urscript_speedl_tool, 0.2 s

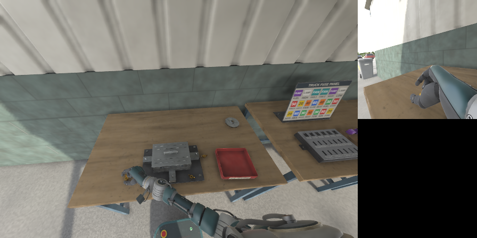R -297 695 207, -83 56 -4, -38 -51 77, 13, tips 15 27 125, 15 66 125, 7 43 74, -10 40 66, -22 39 60. Base. Head -8 47. Camera 1568, 0 73 68, 100 0 0

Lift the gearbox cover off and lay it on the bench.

speedl(in_tool([0.061, 0.055, -0.063, 0.04, -0.13, 0.05]), a=5)
rq_move(207)
set_thumb([0.003, -0.017, -0.005])
set_index([0.002, 0.017, 0.000])
set_middle([0.000, 0.000, 0.000])
set_ring([0.000, 0.000, 0.000])
set_little([0.000, 0.000, 0.000])
set_base([0.000, 0.000, 0.00])
set_head([0.00, 0.00])
